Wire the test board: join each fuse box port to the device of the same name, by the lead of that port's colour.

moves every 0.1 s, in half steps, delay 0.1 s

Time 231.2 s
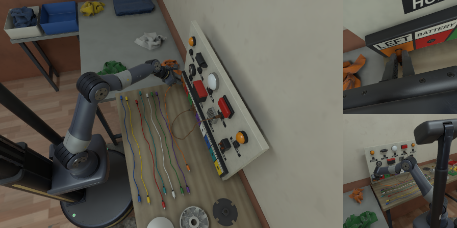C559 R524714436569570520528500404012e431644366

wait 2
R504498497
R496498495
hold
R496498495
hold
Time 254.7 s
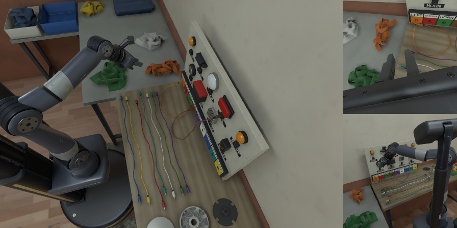C559 R468660415547574548572500430023e391624320

R484572500503460499500
R492574502503462499500
R497574505501462498500
R501574507501460498500
R507576508503460499500
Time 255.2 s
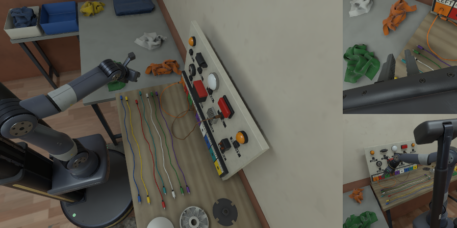C559 R464680416528573563591500460023e390624319

R513574509503462499500
R519572511503460499500
R526568512503460499500
R534564512503460499500
R541560513501462498500
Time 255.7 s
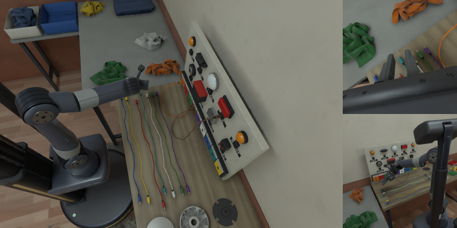C559 R468700419503571570600500496023e405625331

R549558515501462498500
R554552518503466499500
R553542515502480501500
R548532512500492500500
R527516505
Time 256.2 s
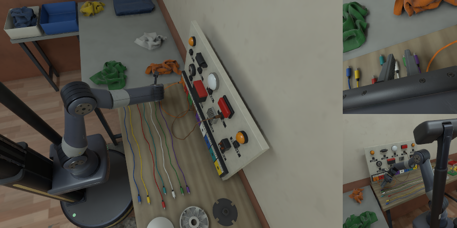C559 R481715423482571568597500526023e429634345

hold
R498498499
R498498499
hold
hold
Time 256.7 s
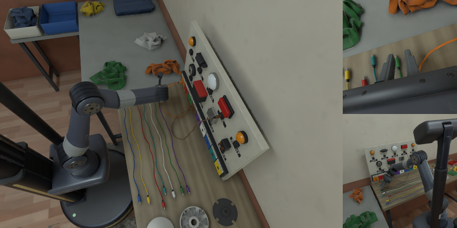C559 R485717424481571568596500527023e432636346

R506520497
R512542495500498500500
R509546496
R504538497
R499530497
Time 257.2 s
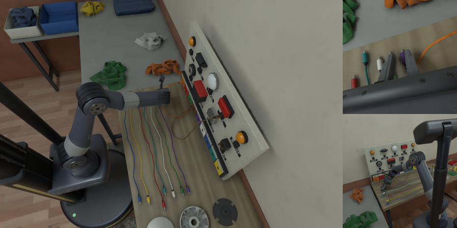C559 R486725424480571568596500528023e436638348

R499524497
R496526495498498499478
hold
R496504500
hold
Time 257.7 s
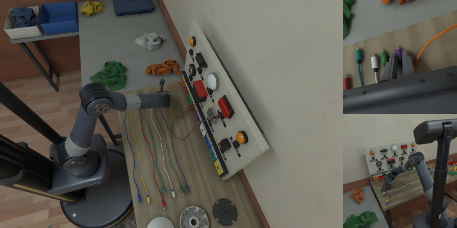C559 R487729424481570569596499528012e438640349

hold
hold
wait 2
R491480500
R484456496499502502500
R473434490500516500500
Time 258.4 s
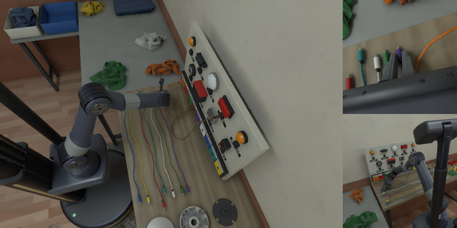C559 R486726424481571568596500528012e437639349

R462430482500528500500
R454430471500536500500
R455436462500536500500
R457440454500536500500
R460444448500538500500
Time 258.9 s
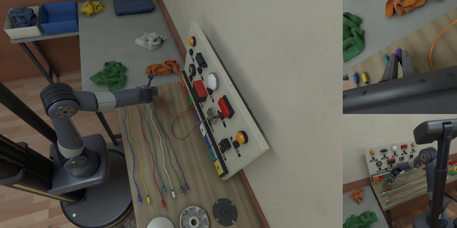C559 R475709417501571571600499500012e416628337

R469450440502538501500
R479458429500538500500
R495470422499536502500
R506478417499536502500
R515488415499538502500
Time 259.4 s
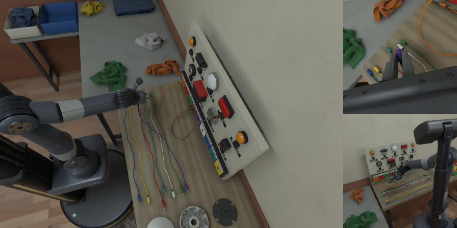C559 R470698399525570567594500465012e391624321

R520494417500538500500
R522498418500538500500
R525500416498538499500
R531500419498538499500
R536502422500538500500
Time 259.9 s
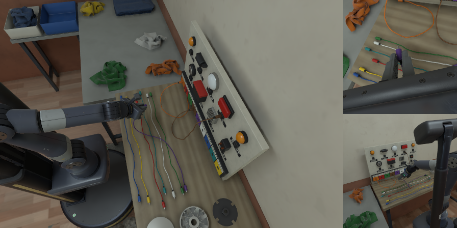C559 R474697379545570556578500437012e376626315

R545506429499538502500
R558508440497538501500
R572510455498538499500
R579514472500538500500
R582516492500538500500
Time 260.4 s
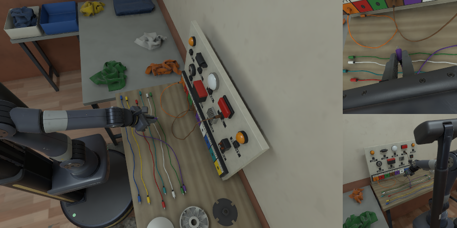C559 R490698361562570535548500413012e377625318

R585518507500536500500
R591518522500524500500
R598518529
R602520530
R598520529
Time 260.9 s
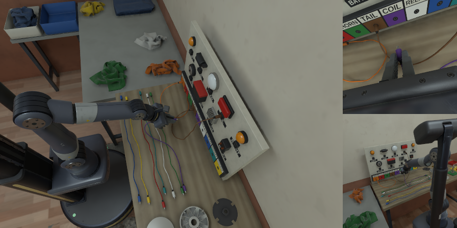C559 R514703365568571520529500404012e401624326

R582516524
R559510516
R530504507
hold
hold
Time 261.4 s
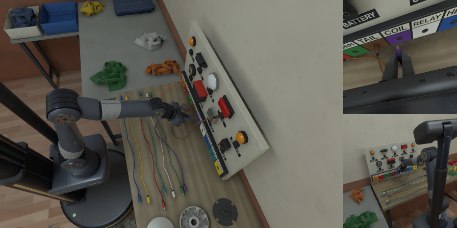C559 R531706369568570521529500404012e420628332

R498500499
R500500500500502500500
hold
R501508498501500498500
R508524498
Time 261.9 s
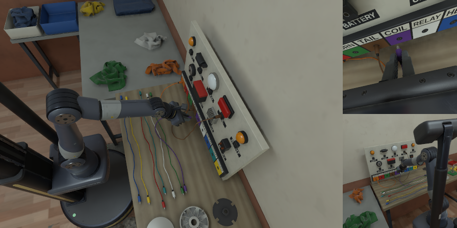C559 R531706370568570520528500404012e420628333

R514534496499500497500
R518534496500500496500
R519528499
R520516502
R518506505
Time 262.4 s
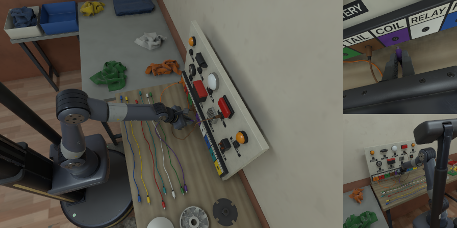C559 R535715369570569520528500404012e426630334

R516498504
R514498503
R512498502
R512498502
R514498503
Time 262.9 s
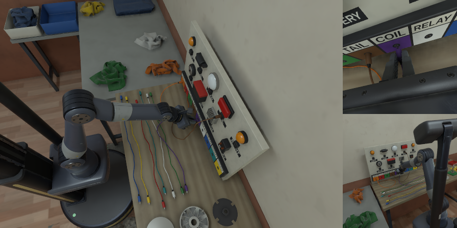C559 R540715370570569520528500404012e430632335

R518498505
R524498506
R526498507
R524496506
hold
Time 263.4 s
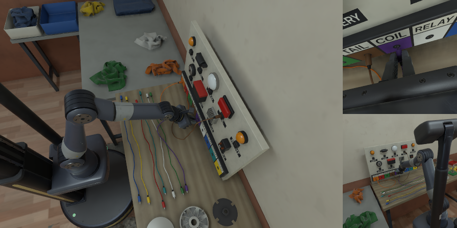C559 R540715371568571520528500404012e431633336

hold
R505498498
R488496493
R465484485
R452464483
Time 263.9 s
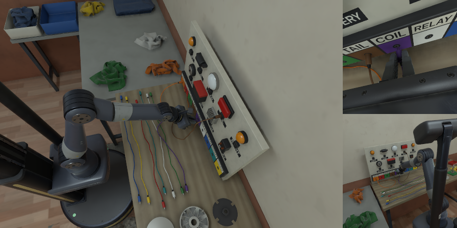C559 R539715370570569521528500404012e430632335

R463454489
R478458495
R492474498
hold
hold
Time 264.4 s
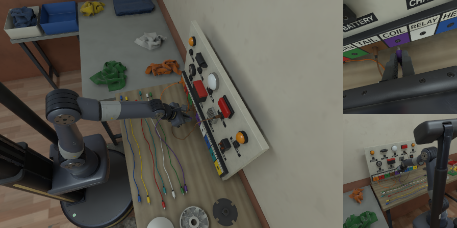C559 R532706368570569520528500404012e420628332

R498500499
hold
hold
R503510499499500502500
R508526502499500506500
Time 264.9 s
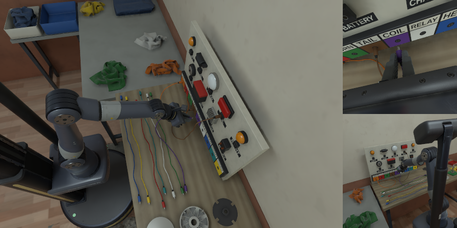C559 R532706368570569520528500404012e420628332

R513536505498500508500
R514538503498500508500
R516528504498500508500
R518514505
R518504505
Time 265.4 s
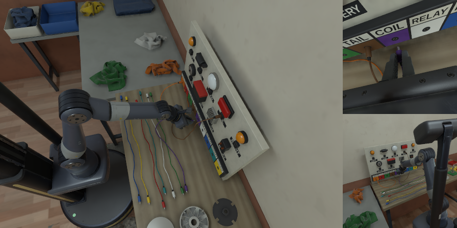C559 R536714370565574519528500404012e427631335

R514500503
R514498503
R512500502
R512498502
R514496503
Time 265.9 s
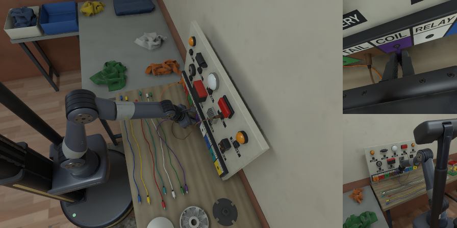C559 R540715371565574519528500404012e431633336

R518496505
R524498506
R526498507
hold
hold
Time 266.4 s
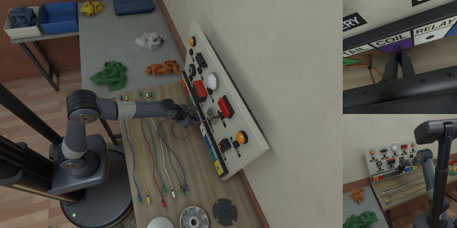C559 R540715371562576518528500404012e433634336

R520498504
R506498501
R488496493
R468482487
R454464484
R463456489
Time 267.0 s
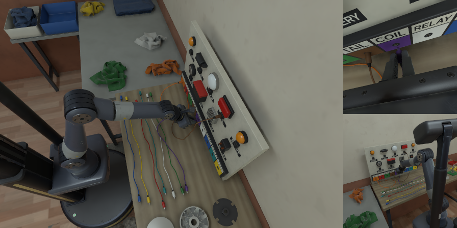C559 R538714370565574519528500404012e429632335

R478460495
R489474499
hold
hold
hold
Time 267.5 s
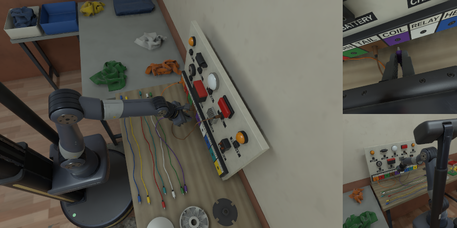C559 R532706369565574519528500404012e421629333

hold
hold
R500500500
hold
hold
hold
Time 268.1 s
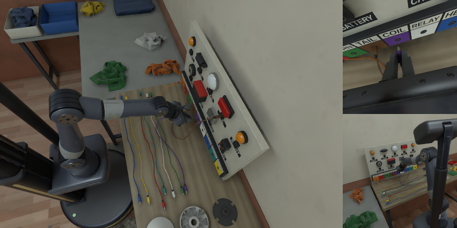C559 R532706369565574519528500404012e422629333

R504516500499500502500
R511532501
R512538502
R512534502
R516524504
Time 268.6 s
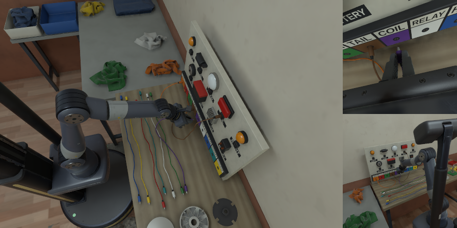C559 R535712369564574519528500404012e425630334

R518510505
R518502505
R516498504
R514500503
R512498502
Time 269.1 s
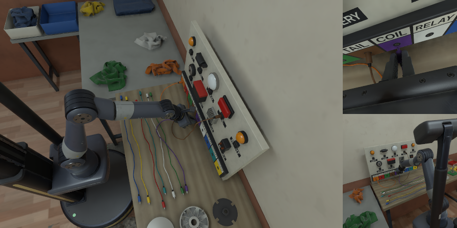C559 R539715371564575519528500404012e431633336

R512498502
R514498503500500500500
R520498504
R524498506
R520502504501500498500
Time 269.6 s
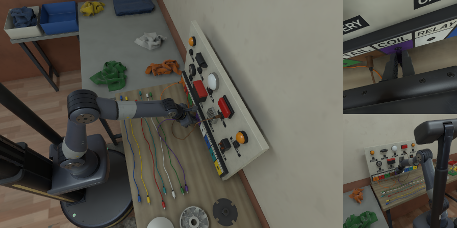C559 R542714372563575518528500404012e433634337

hold
hold
hold
R512502502
R517502502
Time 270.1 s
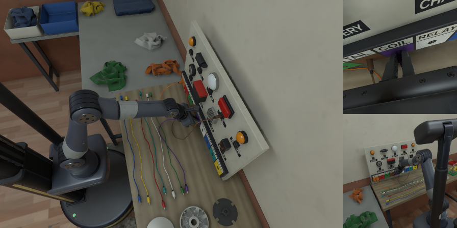C559 R543714372563576519528500404012e434634337

hold
hold
R501502498
R489502494
R488502493
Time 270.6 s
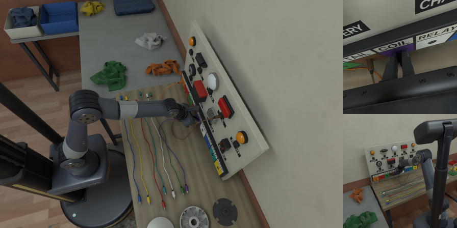C559 R543714372563575519528500404012e434634337

R488502493
hold
hold
R496498498500500500500
hold
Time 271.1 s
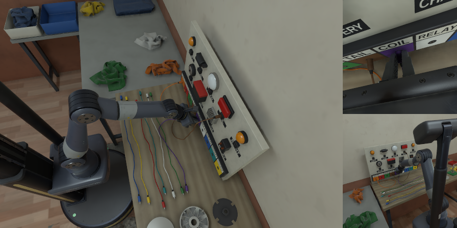C559 R543715372565574519528500404012e433634337

hold
hold
R498498499500500500500
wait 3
R498498499500500500511
hold
